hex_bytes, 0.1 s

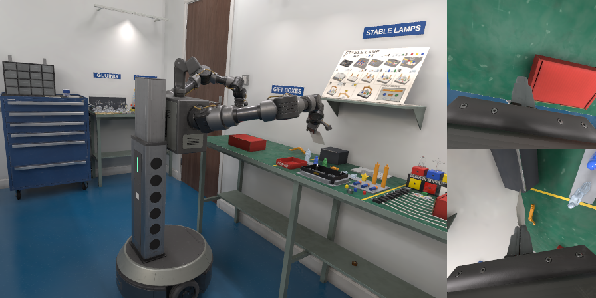R 531 233 1596, 29 59 76, -50 77 -40, 0. L 118 277 2013, 0 100 0, 59 0 -81, 0. Base. Camera 418, 2 23 97, 100 -7 0

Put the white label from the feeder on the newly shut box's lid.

6D9839844800800800FFF800800800800800800FFF800800800
